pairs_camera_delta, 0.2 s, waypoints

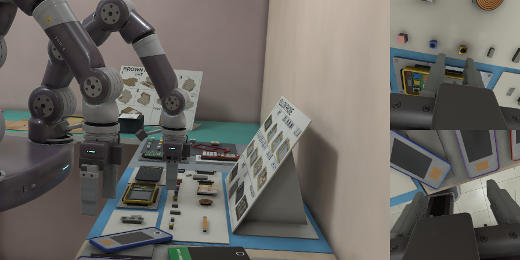R -185 136 1008, -5 98 19, -18 18 -97, 94. L -64 143 1404, -6 98 20, -2 20 -98, 30. Base. Camera 455, 5 -98 -19

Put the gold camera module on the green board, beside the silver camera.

L: position x=+14 y=+12 z=-8 rotation rx=-0.3 ry=+0.1 rz=-0.4 | base forward=+0 left=+0 turn_left=+0.0
